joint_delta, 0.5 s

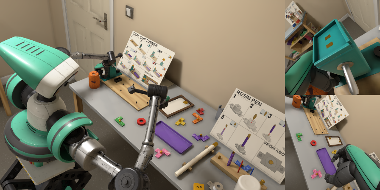R joints 110 89 -64 119 110 -85 1, 395 -299 308, 0 -1 -100, 82 58 0, 23, tips 15 21 124, 15 73 125, 6 43 74, -10 41 66, -21 39 60. L joints 103 34 -116 52 75 -90 115, 624 412 32, -2 -2 -100, 11 -99 2, 13, tips 16 -26 124, 15 -63 125, 6 -44 69, -10 -42 62, -21 -40 56. Torso joints 224. Base. Camera -265 -871 1068, 57 56 -61, 73 -68 6

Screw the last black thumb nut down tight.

Rt500501500i500500500m500500500r500500500l500500500 L500500500500500500500487t496478495i505519494m500500499r500500499l500500500 B500500500
